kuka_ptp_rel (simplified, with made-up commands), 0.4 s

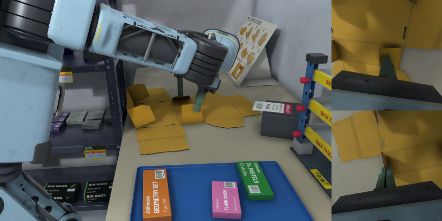R joints 86 16 -76 63 85 -91 71, 521 -92 60, -30 15 -94, 45 89 0, 2. L joints 75 4 -46 52 47 -95 -4, 588 86 47, -8 -12 -99, 58 80 -15, 0. Torso joints 459. Base. Camera -72 -806 454, 50 77 -40, 82 -56 -5

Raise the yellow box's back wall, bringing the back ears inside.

R: PTP_REL {A1 0.92, A2 4.94, A3 -4.23, A4 19.87, A5 -12.30, A6 2.89, A7 16.03}
R: GRIP(0.0)
L: PTP_REL {A1 2.40, A2 1.82, A3 -1.81, A4 4.28, A5 2.09, A6 -4.20, A7 -12.80}
L: GRIP(40.0)
